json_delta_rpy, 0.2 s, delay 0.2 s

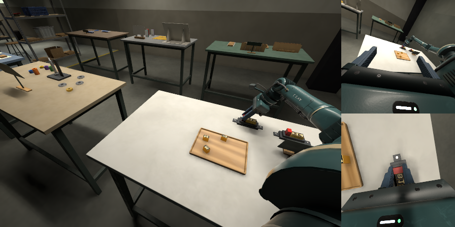R 456 -621 46, 34 27 -90, 62 -79 0, 24. L 368 190 319, 34 -94 -7, -91 -35 21, 110. Base. Head -25 38. Camera 107 -37 504, 71 -34 -62, -43 -90 0

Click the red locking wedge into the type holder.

{"right": {"grip": 0.36}}
